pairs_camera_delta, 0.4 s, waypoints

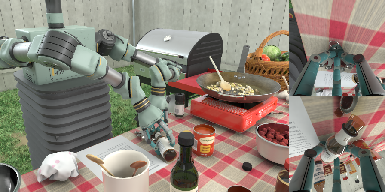R 81 168 890, 54 83 11, 84 -55 0, 46, tips 0 -42 155, 21 13 146, -23 13 147. L 43 139 1055, -8 98 18, 99 10 -12, 8, tips 0 12 147, 11 -6 146, -10 -6 146. Camera 517, -1 -94 -35

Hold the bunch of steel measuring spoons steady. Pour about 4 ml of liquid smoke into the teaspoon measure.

R: position x=+1 y=+1 z=-2 grip=-15 thumb thumb_x=+0 thumb_y=+17 thumb_z=-2 index index_x=+1 index_y=-9 index_z=-2 middle middle_x=+0 middle_y=-10 middle_z=-2 | L: position x=+0 y=+2 z=+0 rotation rx=+0.4 ry=+0.3 rz=+0.1 grip=+2 thumb thumb_x=+0 thumb_y=+2 thumb_z=+1 index index_x=+1 index_y=+0 index_z=+0 middle middle_x=+0 middle_y=-1 middle_z=+1
